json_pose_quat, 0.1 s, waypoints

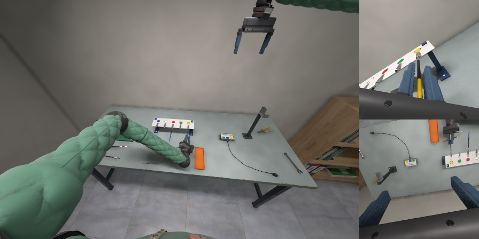R 800 -298 741, 0 0 -100, 0 100 0, 110. L 781 -37 120, 99 -12 6, -4 -70 -72, 16. Camera 151 0 880, 74 3 -67, 4 -100 0
{"right": {"position": [0.800, -0.298, 0.741], "rotation": [0.001, 0.000, -1.000, 0.000], "gripper": 0.110}, "left": {"position": [0.781, -0.037, 0.120], "rotation": [0.242, -0.614, 0.306, -0.686], "gripper": 0.016}}

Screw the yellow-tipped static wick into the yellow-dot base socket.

{"right": {"position": [0.800, -0.299, 0.741], "rotation": [0.000, -0.001, -1.000, 0.000]}, "left": {"rotation": [0.210, -0.627, 0.272, -0.699]}}
